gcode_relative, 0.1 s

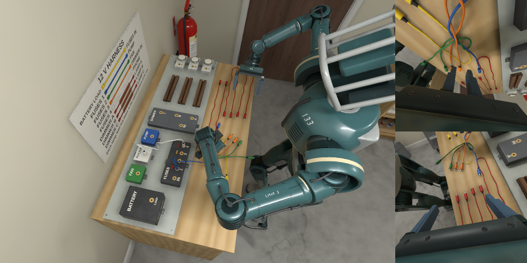R 305 -274 150, 4 62 -79, 100 -9 -2, 110. L 397 24 96, -23 -43 -87, 77 -63 11, 23. Base. Camera 386 553 1019, 10 -52 -85, -98 -21 1

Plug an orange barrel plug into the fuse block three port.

T2 G91 G1 X-7.4 Y-11.7 Z-12.2 A-1.0 B2.9 C2.8 S23.4
